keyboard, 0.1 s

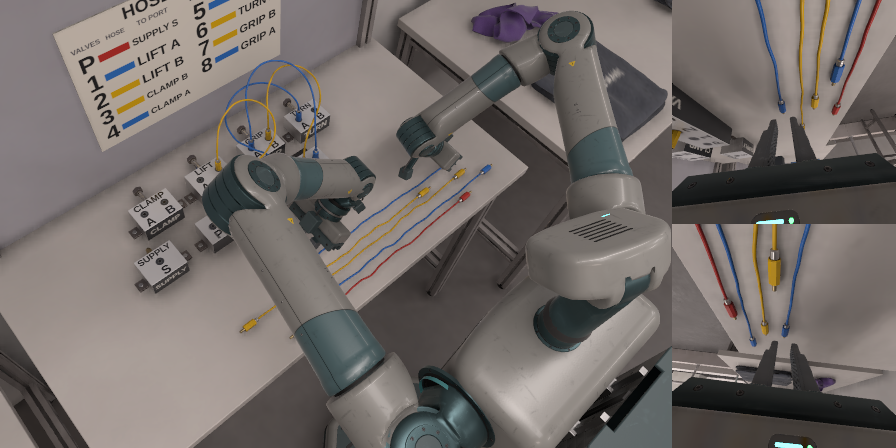R 388 1143 891, 51 74 43, -64 0 77, 24. L -13 1143 554, -51 74 -43, 64 0 -77, 24. Base. Camera 2038, 8 86 50, 100 -9 0

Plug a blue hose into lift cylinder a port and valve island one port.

R> f9 L> f9
